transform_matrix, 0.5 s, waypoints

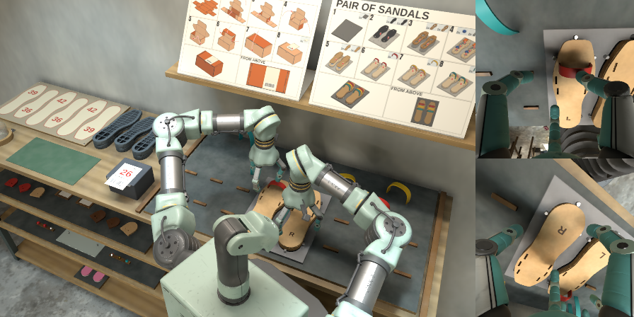R 412 127 84, 0 0 -100, -36 93 0, 111, tips 0 -63 146, 55 32 146, -55 32 146. L 475 313 94, 0 0 -100, 74 -68 1, 76, tips 0 46 147, 40 -23 147, -40 -23 147. Base. Camera -313 -360 1076, 53 54 -65, 70 -72 -2
right matrix: -0.935 -0.355 0.001 0.412 -0.355 0.935 0.003 0.127 -0.002 0.003 -1.000 0.084; gripper: 0.111; thumb: 0.000 -0.063 0.146; index: 0.055 0.032 0.146; middle: -0.055 0.032 0.146
left matrix: 0.676 0.737 0.005 0.475 0.737 -0.676 -0.005 0.313 0.000 0.007 -1.000 0.094; gripper: 0.076; thumb: 0.000 0.046 0.147; index: 0.040 -0.023 0.147; middle: -0.040 -0.023 0.147
base: 0.000 0.000 0.000

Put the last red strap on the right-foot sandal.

right matrix: -0.935 -0.355 0.002 0.411 -0.355 0.935 0.004 0.126 -0.003 0.003 -1.000 0.085; thumb: 0.000 -0.064 0.146; index: 0.055 0.031 0.146; middle: -0.055 0.031 0.146
left matrix: 0.675 0.738 -0.002 0.474 0.738 -0.675 0.003 0.312 0.001 -0.003 -1.000 0.105; gripper: 0.077; thumb: 0.000 0.047 0.146; middle: -0.040 -0.024 0.147
